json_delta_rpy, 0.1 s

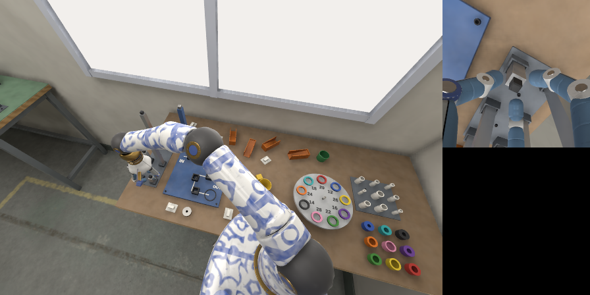R 272 569 81, 0 0 -100, 1 100 0, 33, tips 0 -25 146, 21 12 146, -22 12 146. Base. Camera 10 169 814, 55 13 -82, 24 -97 0

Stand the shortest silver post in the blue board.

{"arm": {"position": {"x": 0.1, "y": 0.3, "z": -6.5}}}
